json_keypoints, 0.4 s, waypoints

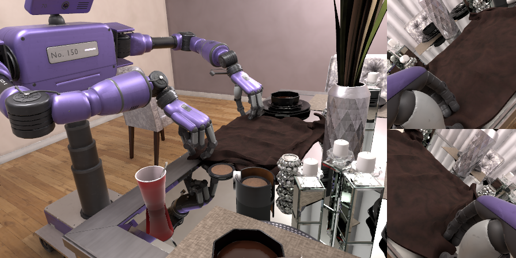R 762 87 32, 0 0 -100, 98 21 0, 32, tips 27 57 214, 41 115 218, 10 114 217, -17 71 112, -37 69 101. L 746 603 31, 1 0 -100, -98 21 0, 31, tips 27 -57 215, 40 -114 218, 11 -114 217, -17 -70 112, -37 -69 101. Camera 1415 -779 568, -57 74 -37, 81 58 -8
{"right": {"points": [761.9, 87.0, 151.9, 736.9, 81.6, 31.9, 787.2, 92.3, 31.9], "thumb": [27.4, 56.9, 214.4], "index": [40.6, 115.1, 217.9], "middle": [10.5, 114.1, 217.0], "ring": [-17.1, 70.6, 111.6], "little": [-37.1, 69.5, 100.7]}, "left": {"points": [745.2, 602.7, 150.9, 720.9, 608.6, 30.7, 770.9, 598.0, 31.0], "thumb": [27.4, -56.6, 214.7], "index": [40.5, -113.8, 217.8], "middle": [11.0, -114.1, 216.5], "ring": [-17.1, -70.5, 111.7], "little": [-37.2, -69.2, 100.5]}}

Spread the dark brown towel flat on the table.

{"right": {"points": [768.2, 88.7, 149.7, 758.3, 86.5, 29.7, 777.8, 90.7, 29.7], "thumb": [28.5, 75.2, 211.2], "index": [40.0, 102.7, 216.4], "middle": [10.6, 102.4, 214.9], "ring": [-17.0, 71.4, 103.9], "little": [-36.0, 71.1, 94.3]}, "left": {"points": [751.8, 602.0, 147.5, 742.3, 604.6, 27.5, 761.9, 600.5, 27.5], "thumb": [28.7, -75.2, 209.7], "index": [40.0, -101.5, 215.6], "middle": [10.2, -102.1, 214.2], "ring": [-17.0, -71.3, 103.9], "little": [-35.9, -70.8, 94.2]}}
